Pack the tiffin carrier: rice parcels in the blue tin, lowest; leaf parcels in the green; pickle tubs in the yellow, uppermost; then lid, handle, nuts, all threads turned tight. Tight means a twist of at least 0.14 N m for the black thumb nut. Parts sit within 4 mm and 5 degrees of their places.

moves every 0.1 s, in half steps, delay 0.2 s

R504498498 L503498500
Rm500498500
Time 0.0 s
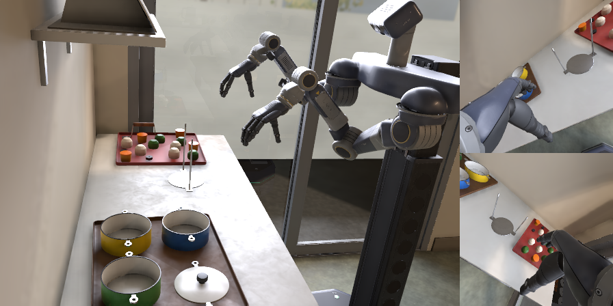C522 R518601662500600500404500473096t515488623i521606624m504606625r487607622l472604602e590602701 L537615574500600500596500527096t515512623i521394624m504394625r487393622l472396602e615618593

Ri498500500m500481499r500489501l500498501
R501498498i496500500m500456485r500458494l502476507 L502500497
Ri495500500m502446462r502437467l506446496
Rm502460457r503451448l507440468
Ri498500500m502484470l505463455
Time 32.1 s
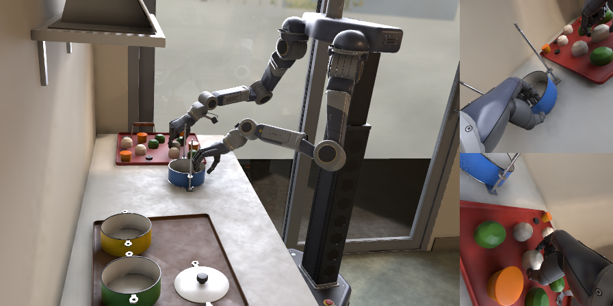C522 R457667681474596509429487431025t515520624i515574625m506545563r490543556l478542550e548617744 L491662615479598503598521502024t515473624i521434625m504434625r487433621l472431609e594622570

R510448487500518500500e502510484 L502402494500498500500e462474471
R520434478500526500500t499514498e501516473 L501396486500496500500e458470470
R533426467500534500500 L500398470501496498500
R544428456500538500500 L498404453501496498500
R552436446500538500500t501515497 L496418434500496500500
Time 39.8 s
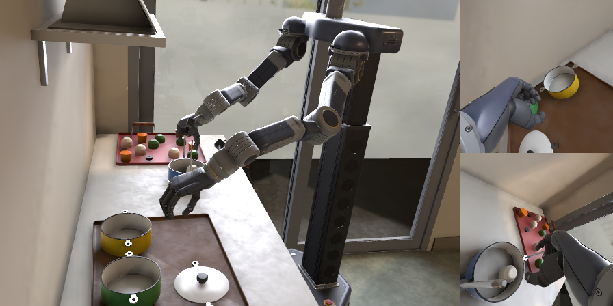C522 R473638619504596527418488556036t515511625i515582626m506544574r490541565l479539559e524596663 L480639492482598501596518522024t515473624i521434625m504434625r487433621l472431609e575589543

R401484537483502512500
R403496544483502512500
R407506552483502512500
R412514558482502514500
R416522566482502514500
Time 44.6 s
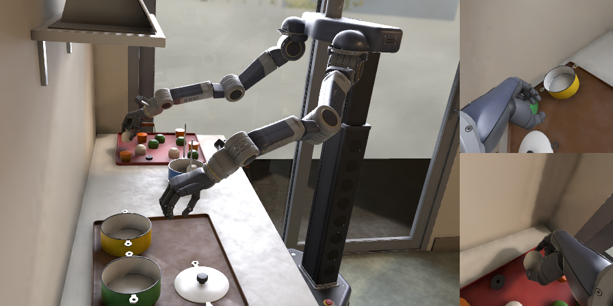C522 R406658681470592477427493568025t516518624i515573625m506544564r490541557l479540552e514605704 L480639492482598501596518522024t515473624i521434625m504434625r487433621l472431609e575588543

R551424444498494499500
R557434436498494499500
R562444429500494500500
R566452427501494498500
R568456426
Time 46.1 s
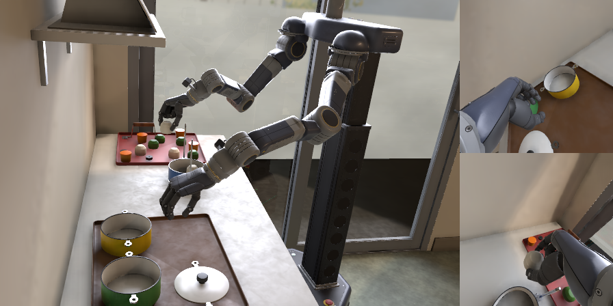C522 R456627622473592473418493557025t516518624i515573625m506545563r490543556l478541551e523611688 L480639492482598501596518522024t515473624i521434625m504434625r487433621l472431609e575588543

R555562442500494500500e523506470
R540572458500494500500e522510482
R527574475e519512492
R516564489498496499500e514510498
R507544498
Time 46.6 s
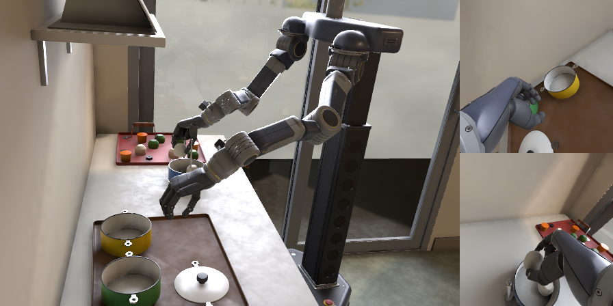C522 R470642606475593472415493553025t516518624i515573625m506545563r490543556l478541551e528613680 L480639492482598501596518522024t515473624i521434625m504434625r487433621l472431609e575588543

R502522501
R502504501t500515497l500501500
hold
hold
hold
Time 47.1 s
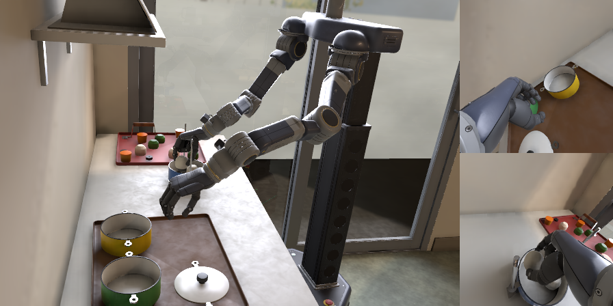C522 R471651604475592471415494552025t515518624i515573625m506545563r490543556l478542551e531614680 L480639492482598501596518522024t515473624i521434625m504434625r487433621l472431609e575588543

hold
hold
R499498504
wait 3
R500512503500500503500
R500526503
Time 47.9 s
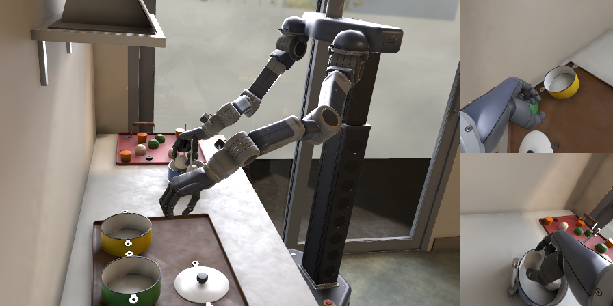C522 R471651605476592471415494552025t515519624i515573625m506545563r490543556l478542551e530614681 L480639492482598501596518522024t515473624i521434625m504434625r487433621l472431609e575588543

R502540501
R502550501
R502546504500498500500
R502536504
R502524501500500500500
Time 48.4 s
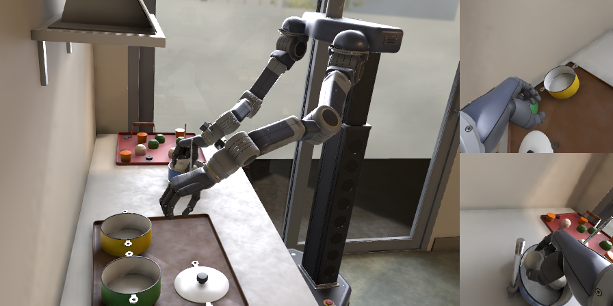C522 R471659604474592471415493552025t515519624i515573625m506545563r490543556l478542551e532615680 L480639492482598501596518522024t515473624i521434625m504434625r487433621l472431609e575588543

R502514501t501511498i501490498
R500506503t500504500i500497500
R502502504t500499500i500501500
R502500504t500498500i500502500
Rt500497500i500503500
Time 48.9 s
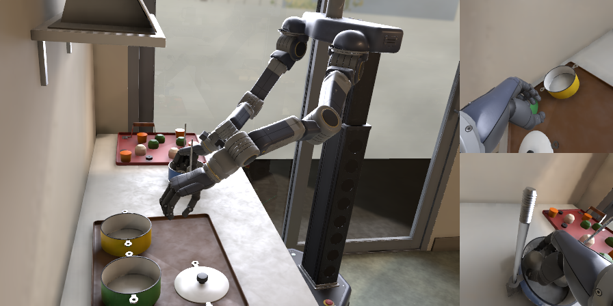C522 R471666604475592471414492551026t515518624i515574625m506545563r490543556l478542551e533616680 L480639492482598501596518522024t515473624i521434625m504434625r487433621l472431609e575588543

Rt500496500i500503500
Rt500495500i500505500m500499505r500498503l501498502
Rm500498507l500499503
Rt500498500i500503500m500499507r500498507l501498505
Rm500500506r500500504l500499503
Rr500500503l501498503
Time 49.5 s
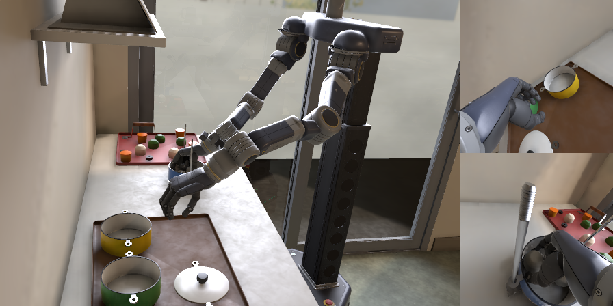C522 R471666604475592471414493551034t515513624i515580625m506544566r490542557l478541552e533616680 L480639492482598501596518522024t515473624i521434625m504434625r487433621l472431609e575588543

R500496503r500500502l501499503
R500482503500498500500m500500501
R500462503500494500500r500500502
R501440506502488501500r500500502l500500501
R501422508503482500500
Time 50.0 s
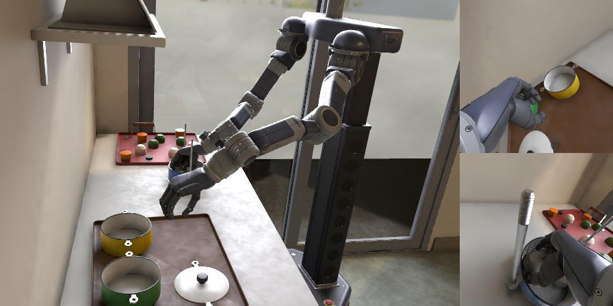C522 R471665605475592471414493551036t515511624i515581625m506543573r490541564l479538558e533616680 L480639492482598501596518522024t515473624i521434625m504434625r487433621l472431609e575588543

R497408513503478500500r500499501e479496527
R495400519504476501500e475494529
R495398529504474501500e478494528
R492402539504474501500e478492531
R488408551504474501500
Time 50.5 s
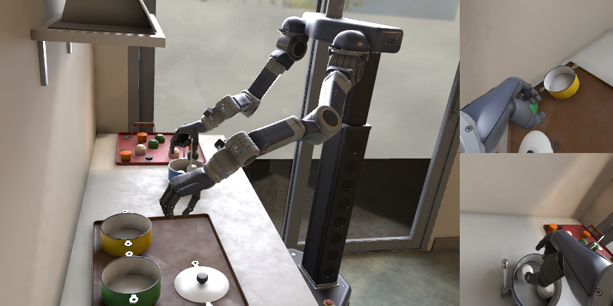C522 R470643607480593470407491535036t515511624i515581625m506543574r490540566l479538559e529616687 L480639492482598501596518522024t515473624i521434625m504434625r487433621l472431609e575588543

R485416562503474500500
R482432575503474500500
R481450587504474501500
R478476597504474501500
R477498601503474500500e521516567
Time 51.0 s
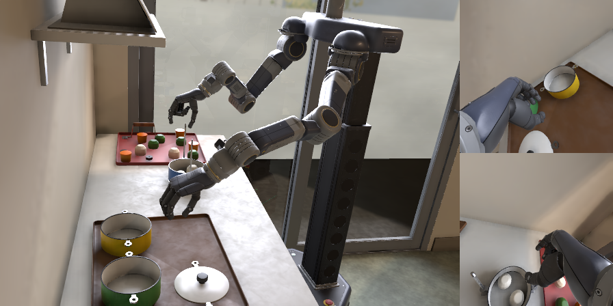C522 R467619622487594469401490510036t515511624i515581625m506543574r490540566l479538559e525615698 L480639492482598501596518522024t515473624i521434625m504434625r487433621l472431609e575588543

R480522598503474500500
R480542591504474501500
R480560581504474501500
R483574571504474501500
R489586557504474501500
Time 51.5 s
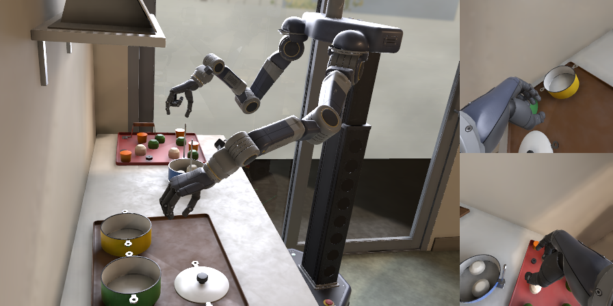C522 R461621648494595470402490485036t515511624i515581625m506543574r490540566l479538559e534621715 L480639492482598501596518522024t515473624i521434625m504434625r487433621l472431609e575588543

R491592544504474501500
R494590531504476501500
R497582520503480500500
R500564510503484500500
R502544504502488501500e499498507
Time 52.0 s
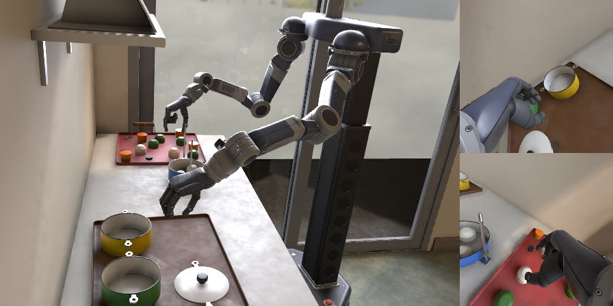C522 R458645661501596473408490461036t515511624i515581625m506543574r490540566l479538559e546626719 L480639492482598501596518522024t515473624i521434625m504434625r487433621l472431609e575588543

R500520503502494501500
hold
hold
hold
hold
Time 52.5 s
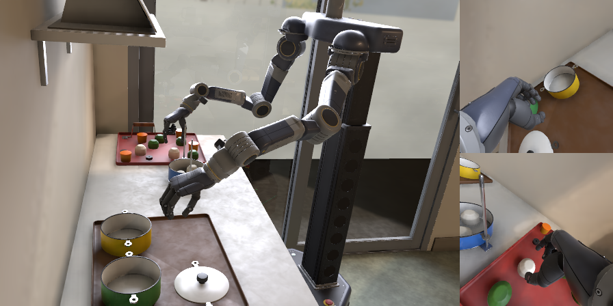C522 R457655663504597475412491453036t515511624i515581625m506543574r490540566l479538559e547626720 L480639492482598501596518522024t515473624i521434625m504434625r487433621l472431609e575588543

hold
R503500502
R503500500
R503500500
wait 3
R502518501
R502536501498500499500
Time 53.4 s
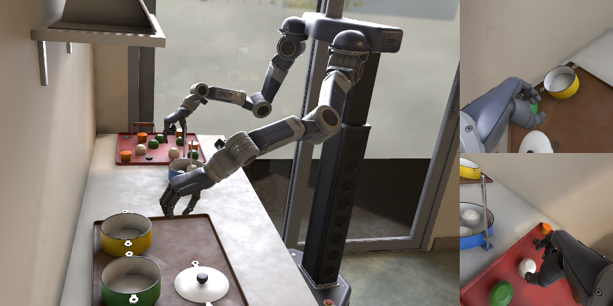C522 R457655662504597475412491453036t515511624i515581625m506543574r490540566l479538559e547626720 L480639492482598501596518522024t515473624i521434625m504434625r487433621l472431609e575588543

R503546502
R502546504t500504500i500496500
R500536503t500512500i500488500
R500520503
R502508501t500502500i500498500l500501500
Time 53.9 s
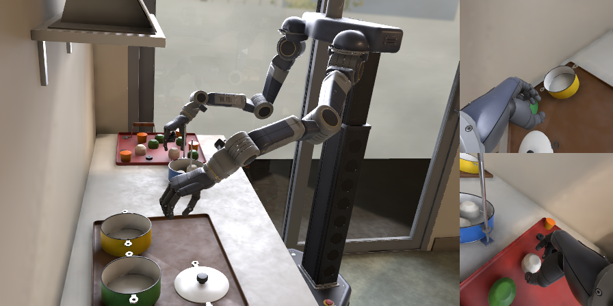C522 R458664662504597474412492453035t515512624i515581625m506543574r490540566l479538559e549627719 L480639492482598501596518522024t515473624i521434625m504434625r487433621l472431609e575588543

Rt500505499i501494499m500500499r500501498l500501499
Rt501511498i502489498m500500497r500500497l501500497
Rt501513497i502487497r500500497l501500497
Rt501515497i502485497m500500497r500500497
Rm500500497r500500497l500500498
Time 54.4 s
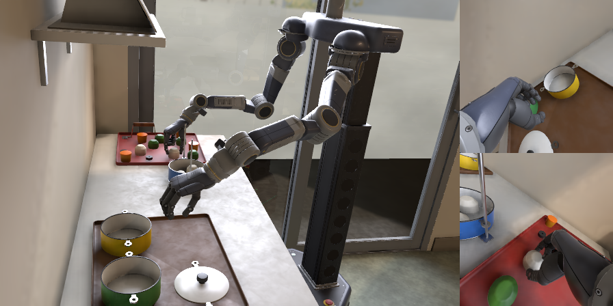C522 R457667662504597474412491453025t515518624i515574625m506543572r490540564l479539558e549627719 L480639492482598501596518522024t515473624i521434625m504434625r487433621l472431609e575588543

Rm500500497r500500497l500500498
Rm500500497r500500497l500501498
R503498502
R504484501500498500500m500500497r500501497l500501498
R507468498500496500500
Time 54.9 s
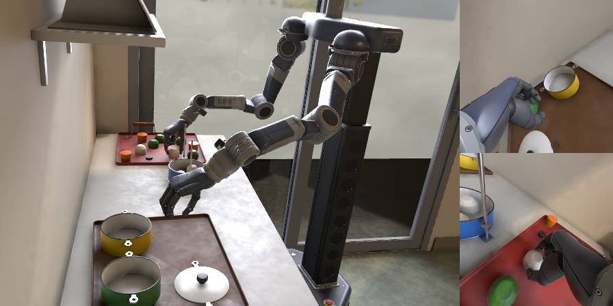C522 R458667662504597474412491453024t515519624i515573625m506543567r490540559l479540554e549627719 L480639492482598501596518522024t515473624i521434625m504434625r487433621l472431609e575588543

R519450489499492502500
R537442478499488502500m500501498r499501499l500501499
R557438463500484500500
R567440453500482500500
R573444445500482500500m500501499r500502499
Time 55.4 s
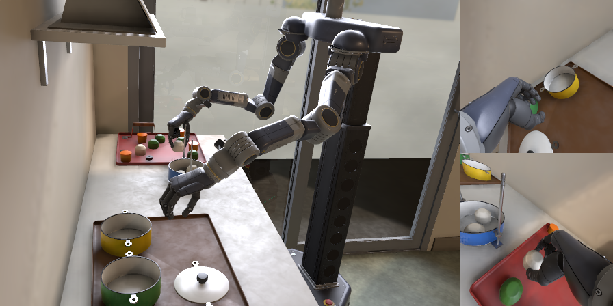C522 R463656659505597474416491447025t515519624i515573625m506544564r490541557l478541552e550627719 L480639492482598501596518522024t515473624i521434625m504434625r487433621l472431609e575588543

R573450442500482500500
R572454440498482499500e491498498
R572456437498482499500
R567458433500484500500
R564462428500482500500
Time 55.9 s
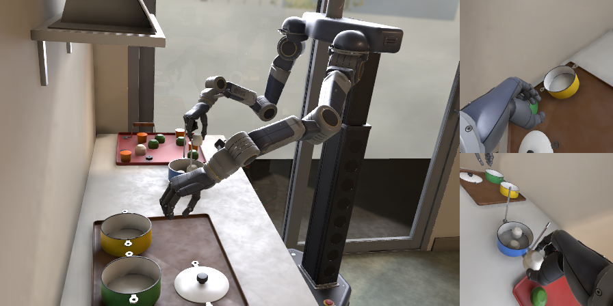C522 R483642642509597476426491434025t515519624i515573625m506545562r490543556l478541551e552628717 L480639492482598501596518522024t515473624i521434625m504434625r487433621l472431609e575588543

R554466420498482499500
R539472414498482499500
R506484411500482500500
R469498415500484500500
R438514437498484499500
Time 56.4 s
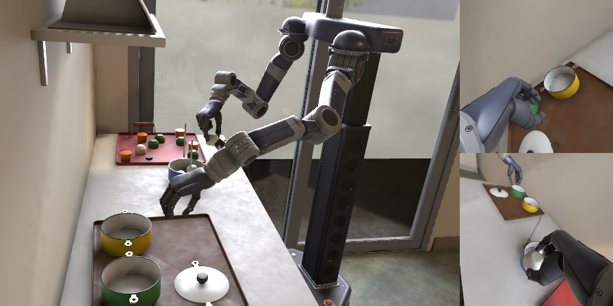C522 R497633620513597478438491422025t515519624i515573625m506545562r490543556l478541551e541625713 L480639492482598501596518522024t515473624i521434625m504434625r487433621l472431609e575588543

R425530462497486500500
R448552485496492502500e482486491
R483570499t502515497e509506502
R498564506
R502546507
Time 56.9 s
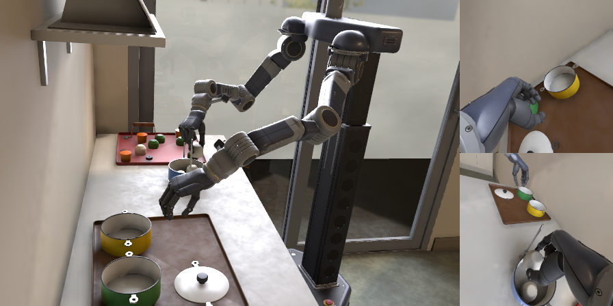C522 R483642607516597480448491415025t515519624i515573625m506545562r490543556l478541551e525616705 L480639492482598501596517522024t515473624i521434625m504434625r487433621l472431609e575588543

R499524504
hold
hold
hold
R502498504
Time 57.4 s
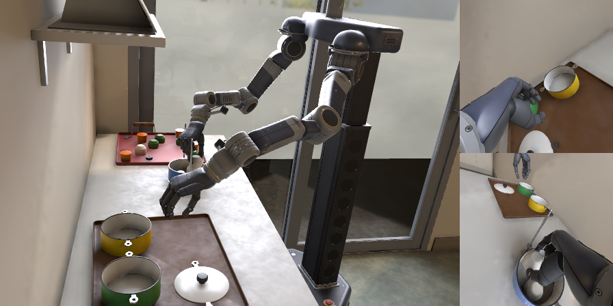C522 R483651607516597479448490415025t516519624i515573625m506545562r490543556l478541551e529618705 L480639492482598501596518522024t515473624i521434625m504434625r487433621l472431609e575588543

hold
hold
hold
R502512504498500499500
R501526506497500498500
R501540506
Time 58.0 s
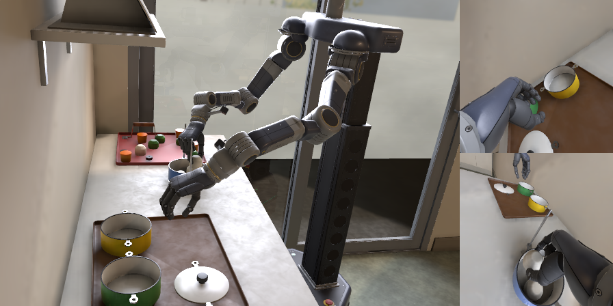C522 R483651607516596479448490415025t516519624i515573625m506545562r490543556l478541551e529618706 L480639492482598501596518522024t515473624i521434625m504434625r487433621l472431609e575588543

R502550504
R503546502
R500536503
R502526504
R503516502t501511498i500489498
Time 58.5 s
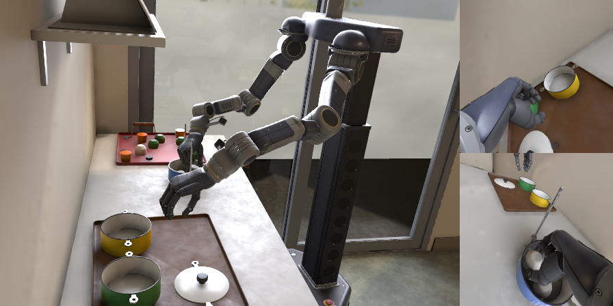C522 R483663608517596478448490415025t516519624i515573625m506545562r490543556l478541551e532620705 L480639492482598501596518522024t515473624i521434625m504434625r487433621l472431609e575588543

R502506501t500504500i500496500
Rt500499500i500501500
R500500503t500498500i501502500
Rt500497500i501503500
Rt500496500i501504500
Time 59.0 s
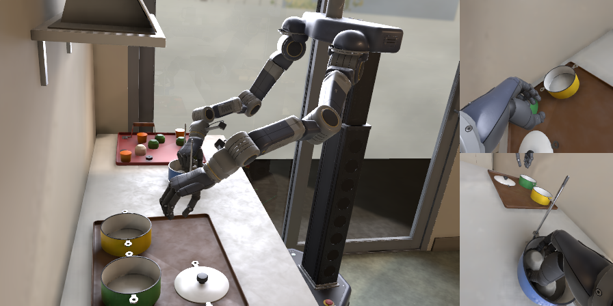C522 R483666608517596478448490415027t516518624i515575625m506545562r490543556l478541551e533621705 L480639492482598501596518522024t515473624i521434625m504434625r487433621l472431609e575588543

Rt500495500i500505500m500499505r500498503l500499502
Rm500498507r500497504l501498505
Rm500499508r500498507l500499504
Rt499499500m500500506
Rm500500504r500499503l500500502
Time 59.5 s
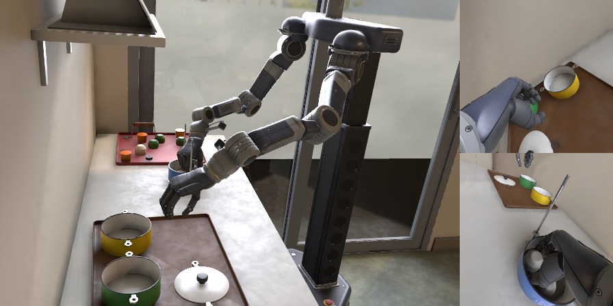C522 R483666608517596478448490415035t516512624i516581625m506543568r490541559l479540555e533621705 L480639492482598501596518522024t515473624i521434625m504434625r487433621l472431609e575588543

R503496502m500500503r500500502
R503480502r500500502
R500460503r500500502l500500502
R500436503
R500416503r500500501
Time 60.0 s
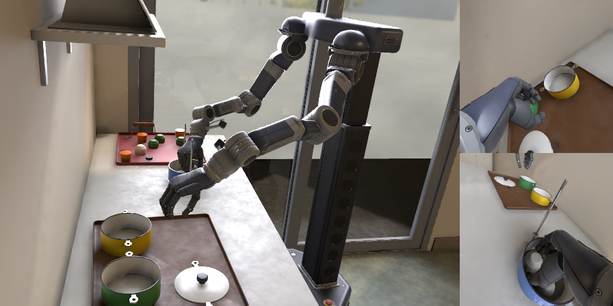C522 R483664608517596478448490415036t515511624i516581625m506543574r490540565l478540557e533621705 L480639492482598501596518522024t515473624i521434625m504434625r487433621l472431609e575588543

R502402501l501500501e468480503
R503394502e463474502
R512398507502500501500l501499501e469476501
R518406516503500502500e475480503
R504430546505500506500e484486518
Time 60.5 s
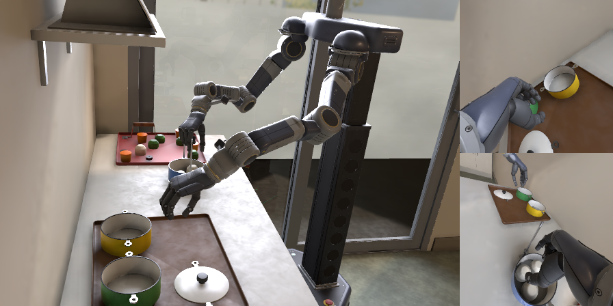C522 R484639608516596478447489416036t515511624i516581625m506543574r490540566l479540559e527617706 L480639492482598501596518522024t515473624i521434625m504434625r487433621l472431609e575588543

R482454575510500510500
R456478583511500511500
R433494580511500511500
R421504573511500511500
R419508569511500511500
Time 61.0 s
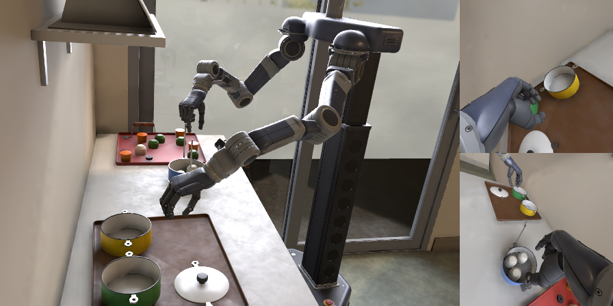C522 R478625623508599485448491415036t515511624i516581625m506543574r490540566l479539560e523614712 L480639492482598501596518522024t515473624i521434625m504434625r487433621l472431609e575588543

R419512566512500514500
R417516565512502514500
R418520563510502513500e481478518
R419526562510500513500
R419532559512500514500
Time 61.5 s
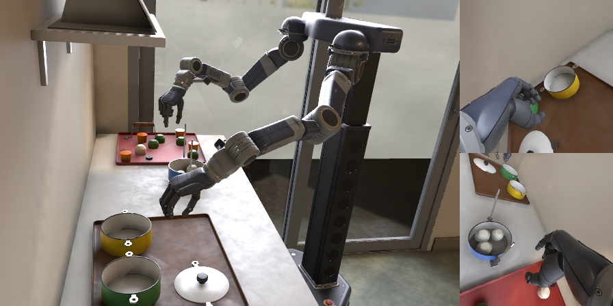C522 R455629642496600496448495415036t515511624i516581625m506543574r490540566l479539560e519609718 L480639492482598501596518522024t515473624i521434625m504434625r487433621l472431609e575588543

R419538556512502514500
R423546554510502513500
R429554549510502513500
R442562539510502513500
R458566528510500513500
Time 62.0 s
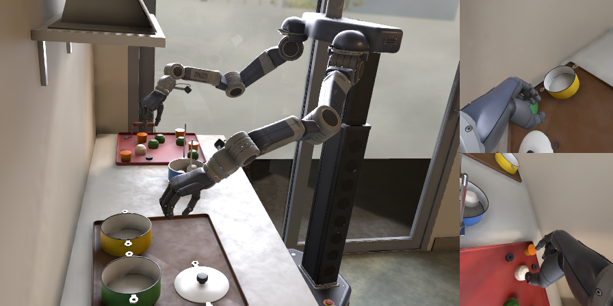C522 R432640658485599507448498415036t515511624i516581625m506543574r490540566l479539560e515604720 L480639492482598501596518522024t515473624i521434625m504434625r487433621l472431609e575588543

R478558516507500511500
R492544507505500506500
R502524501
hold
hold
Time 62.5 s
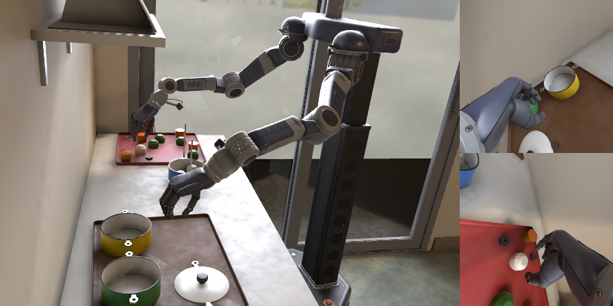C522 R423655663477596514448500415036t515511624i516581625m506543574r490540566l479539560e514604716 L480639492482598501596518522024t515473624i521434625m504434625r487433621l472431609e575588543

hold
hold
R502518501
R502536501500502503500
R502546501
R502546501500500500500t500504500i499496500
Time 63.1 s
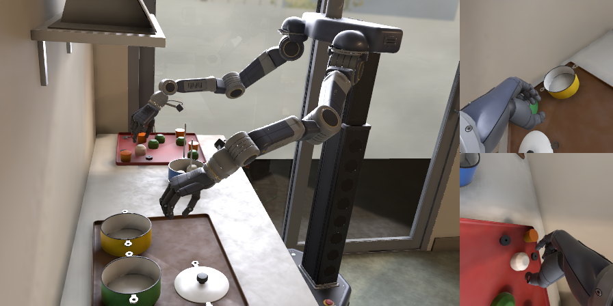C522 R423657663477596514448500415036t515511624i516581625m506543574r490540566l479539560e515605716 L480639492482598501596518522024t515473624i521434625m504434625r487433621l472431609e575588543

R502536501t500512500i499488500
R502520501i500489500
R504508501t501503500i501497500l500500499
Rt501507499i501494499m500500498r500501498l500500498
Rt502513497i502488497m500500497r500500497l501500497
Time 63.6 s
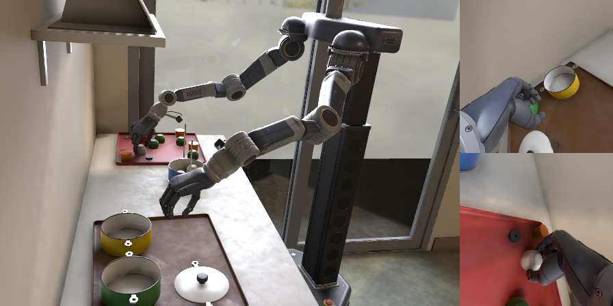C522 R423667663477596514447500415026t514518625i514574626m506543574r490540566l479539560e515606713 L480639492482598501596518522024t515473624i521434625m504434625r487433621l472431609e575588543

Ri501487497m500500497r500500497
Rt502515498i502485497m500500497r500500497l501500497
Rt502515498m500500497r500500497
Rm500500497r500500497l500500498
Rm500500497r500500497l500500498
R502498501
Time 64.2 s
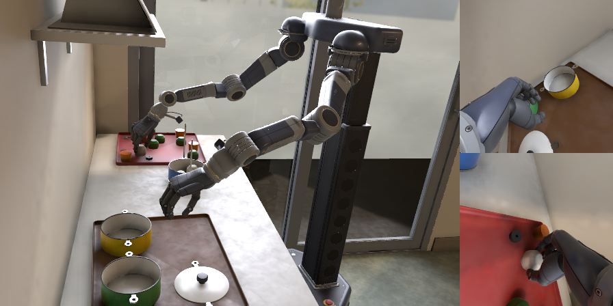C522 R423667663476596514447500415024t514519624i515573625m506544570r490540562l479539555e516607713 L480639492482598501596518522024t515473624i521434625m504434625r487433621l472431609e575588543

R502484501i501485497m500500497r500501497l500501498e494492505
R506468499e496492512
R512448491m500500497
R522434482m500501498r499501499l500501499
R532424472
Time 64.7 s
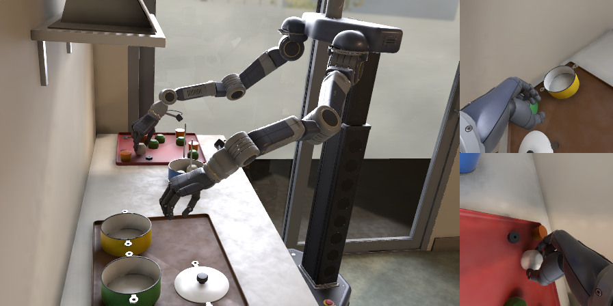C522 R423664663476596514447500415024t515519624i515573625m506544565r491541558l479540552e515606714 L480639492482598501596518522024t515473624i521434625m504434625r487433621l472431609e575588543

R541418463
R547420456r500501499l500501499
R550424452
R552426449e486486492
R553430448
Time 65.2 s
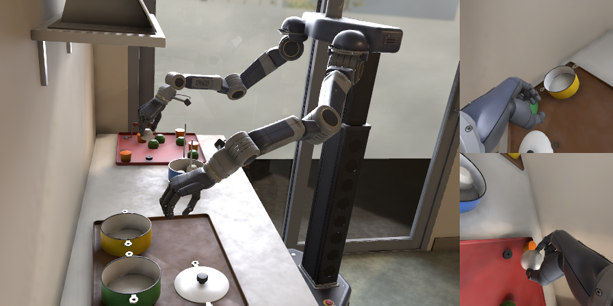C522 R432644654476596514447499415025t515519624i515573625m506545563r490542557l478541551e516606717 L480639492482598501596518522024t515473624i521434625m504434625r487433621l472431609e575588543

R556434447
R559438444
R561444441
R565454436
R569470434
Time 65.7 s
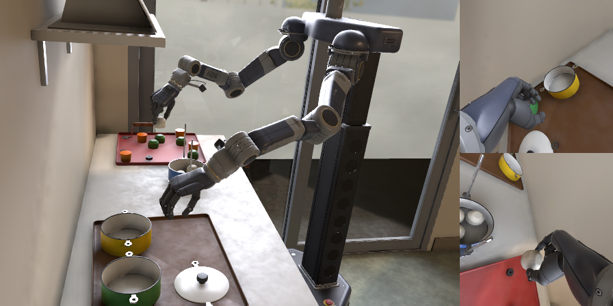C522 R447626639476596514447499415025t515519624i515573625m506545563r490542556l478542551e513604713 L480639492482598501596518522024t515473624i521434625m504434625r487433621l472431609e575588543

R569488434500498500500e492492461
R560524443
R547558456
R531584473
R516594489
